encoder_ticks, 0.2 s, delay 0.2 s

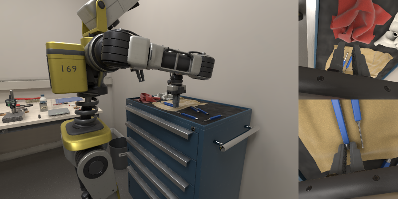R joints 81 17 -87 83 -99 89 -25, 474 -37 412, 0 0 -100, 100 1 0, 9. L joints 124 66 -113 118 -77 77 -37, 410 248 547, 19 -16 -97, 98 8 18, 16. Torso joints 484. Base. Camera -117 -626 614, 55 81 -20, 83 -56 0
2968,2243,1060,2992,923,3064,1765,9,3453,2802,759,3392,1171,2920,1632,16,484,0,0,2048

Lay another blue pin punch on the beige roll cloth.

2973,2245,1063,2994,927,3069,1766,24,3453,2802,759,3392,1171,2920,1632,16,484,0,0,2048
